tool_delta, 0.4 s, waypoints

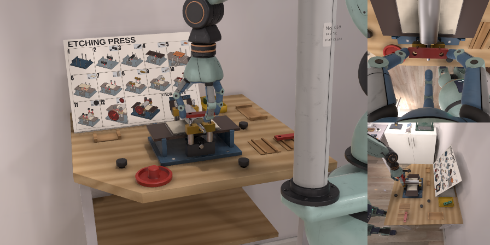R 41 351 950, -1 100 0, 97 1 -22, 66, tips 0 -51 147, 40 25 147, -22 12 143. Base. Camera 482, -1 36 93, 100 2 0

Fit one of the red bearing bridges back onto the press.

R501501506500500500485t500515498i487480496m501499500 B500500500
